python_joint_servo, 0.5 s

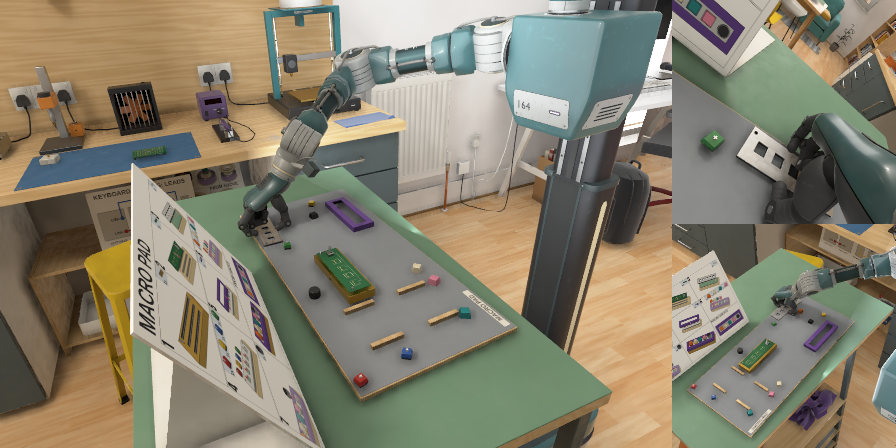R joints 76 50 -95 90 48 -51 60, 638 -211 6, 1 0 -100, 100 -3 1, 23, tips 16 21 106, 17 73 107, 7 44 70, -10 40 62, -21 39 56. Torso joints 707. Base. Camera 846 636 501, -36 -80 -49, -90 44 -6
arm.servo_j([1.333, 0.870, -1.661, 1.577, 0.831, -0.882, 1.039])
arm.gripper.move(0.023)
arm.move_thumb(0.016, 0.021, 0.106)
arm.move_index(0.017, 0.073, 0.107)
arm.move_middle(0.007, 0.044, 0.070)
arm.move_ring(-0.010, 0.040, 0.062)
arm.move_little(-0.021, 0.039, 0.056)
torso.move(0.707)
base.move(0.000, 0.000, 0.000)

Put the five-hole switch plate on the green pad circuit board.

arm.servo_j([1.364, 0.884, -1.645, 1.609, 0.863, -0.924, 1.018])
arm.gripper.move(0.008)
arm.move_thumb(0.017, 0.025, 0.105)
arm.move_index(0.018, 0.069, 0.106)
arm.move_middle(0.007, 0.044, 0.065)
arm.move_ring(-0.010, 0.041, 0.058)
arm.move_little(-0.021, 0.040, 0.052)
